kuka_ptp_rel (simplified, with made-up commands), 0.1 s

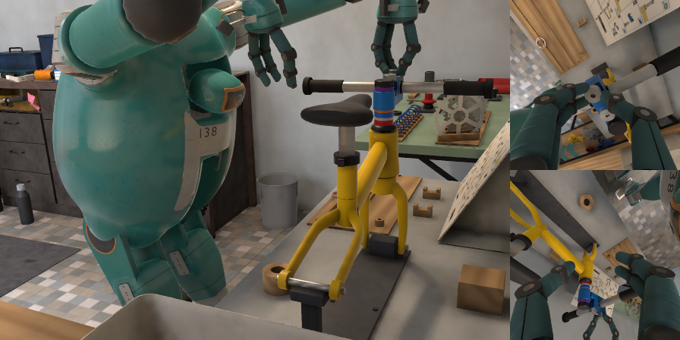R joints 101 54 -47 132 103 -95 -41, 318 -49 392, 16 22 -96, -81 59 0, 58, tips 0 -38 145, 12 37 147, -12 37 147. L joints 107 63 -67 97 -74 100 29, 470 171 382, -1 -1 -100, 85 -52 0, 14, tips 0 16 145, 12 -16 147, -12 -15 147. Torso joints 464. Base. Camera 743 -920 522, -47 83 -30, 88 47 -6

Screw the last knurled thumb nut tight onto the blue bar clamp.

R: PTP_REL {A1 -0.02, A2 0.05, A3 0.03, A4 0.04, A5 0.02, A6 0.01, A7 0.00}
R: GRIP(57.6)
L: PTP_REL {A1 -0.66, A2 -0.40, A3 1.09, A4 0.06, A5 -0.55, A6 0.79, A7 -11.46}
L: GRIP(0.4)
L: SET_thumb({thumb_x 0.0, thumb_y 0.5, thumb_z 0.9})
